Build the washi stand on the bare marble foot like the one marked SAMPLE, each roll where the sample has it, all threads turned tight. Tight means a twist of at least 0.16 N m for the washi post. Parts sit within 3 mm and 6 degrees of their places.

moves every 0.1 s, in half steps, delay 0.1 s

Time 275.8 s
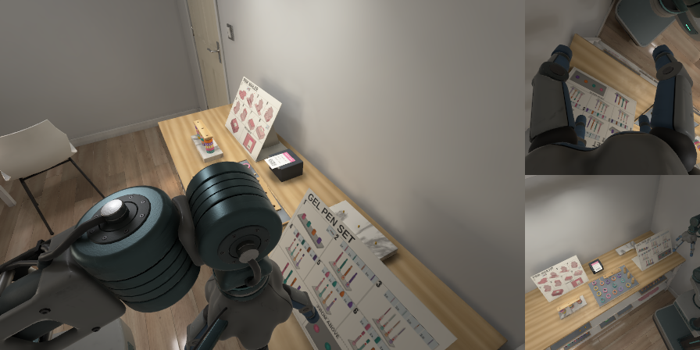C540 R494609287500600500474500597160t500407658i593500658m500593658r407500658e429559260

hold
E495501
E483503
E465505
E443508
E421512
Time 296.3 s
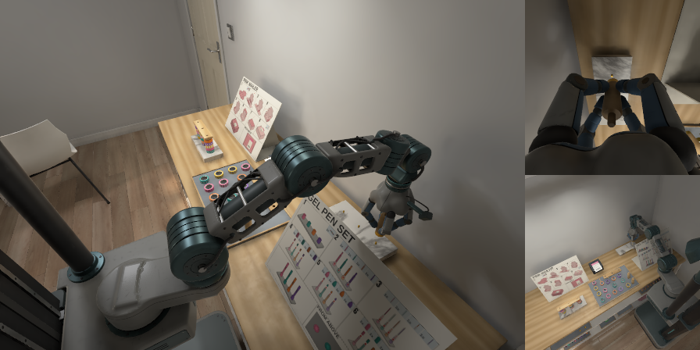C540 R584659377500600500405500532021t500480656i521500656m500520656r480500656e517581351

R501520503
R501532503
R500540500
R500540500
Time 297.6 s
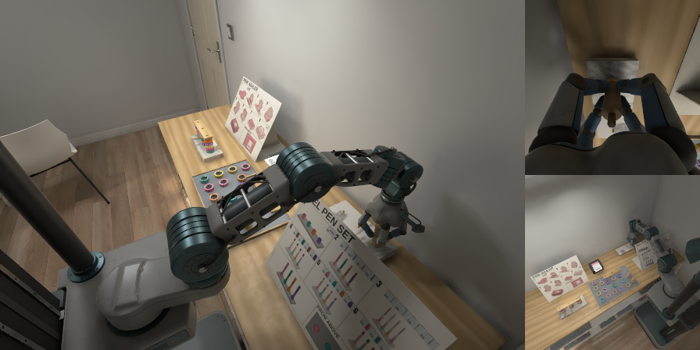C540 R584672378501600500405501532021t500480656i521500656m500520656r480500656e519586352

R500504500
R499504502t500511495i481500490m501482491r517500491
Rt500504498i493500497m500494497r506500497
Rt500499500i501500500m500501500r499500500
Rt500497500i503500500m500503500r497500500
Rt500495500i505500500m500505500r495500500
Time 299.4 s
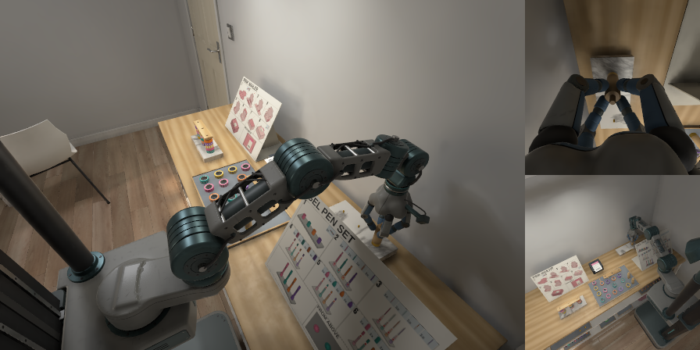C540 R584663377500600500406500535024t500478658i522500659m500521658r479500658e518583352

R499500502500604500500t500512493i481500489m500483490r516500491
R500498500502618501500t500513493i479500488m500481489r518500490
R500498500502624501500t500515492i477500487m500479488r520500489
R497498501500626500500i476500486m500478487r521500488
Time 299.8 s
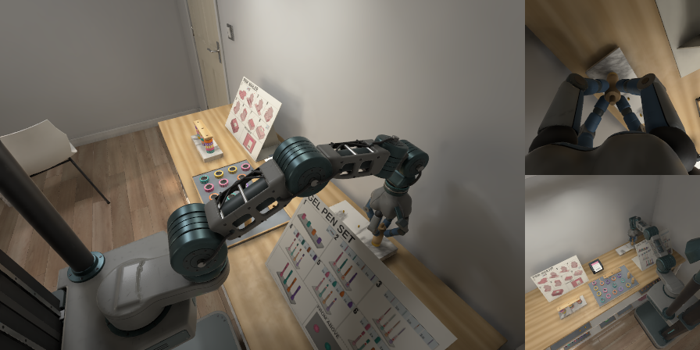C540 R584664378500600500449500586022t500479656i521500657m500520656r480500656e518583354

R497498501500626500500t500515492
R497498501500624500500
R497498501500624500500
R497498501500626500500
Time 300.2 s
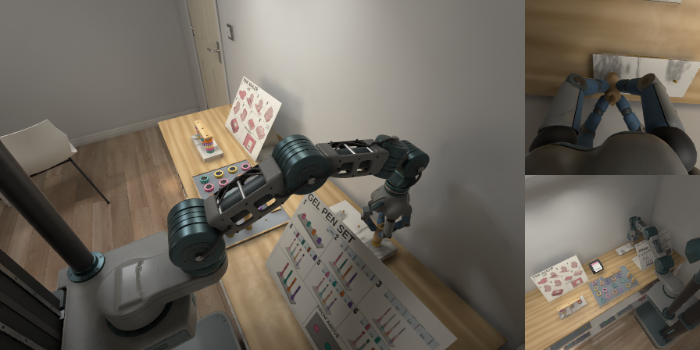C540 R584664377500600500535500594021t500479656i521500656m500520656r480500656e517583355

R497496501502626501500
R496496502502626501500
R498496503500626500500
R498496503500624500500
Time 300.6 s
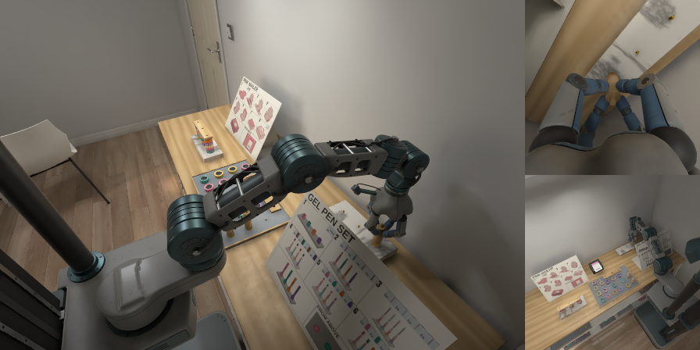C540 R584664377500600500595500531021t500479656i521500656m500520656r480500656e516584357

R498496503500624500500
R498496503502622501500
R498496503502614501500
R498496503501596498500
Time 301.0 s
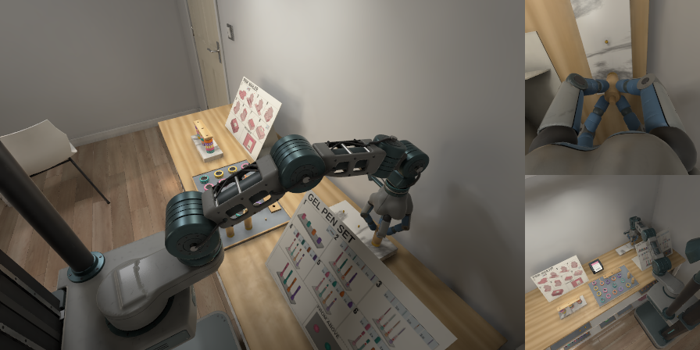C540 R584664377500600500584500446021t500479656i521500656m500520656r480500656e516585359

R500496504501558498500
R500496504500522500500
hold
hold
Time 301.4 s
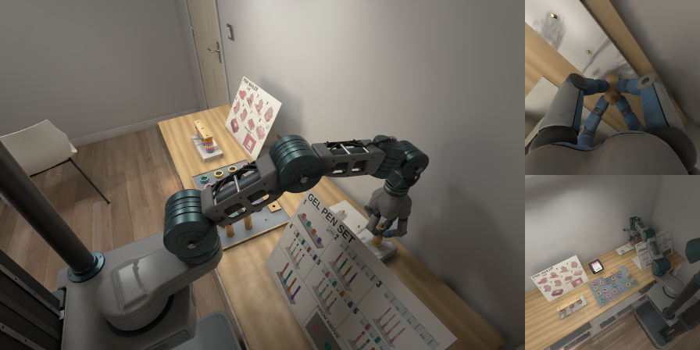C540 R584664377500600500551500414021t500479656i521500656m500520656r480500656e515586359

R500496504501496498500t500511495i482499491m500483491r516499492
R500496504501488498500t500504498i494500497m500494497r505500497
R500496504500462500500t500499500i501500500m500501500r499500500
R500496504500430500500t500497500i503500500m500503500r497500500
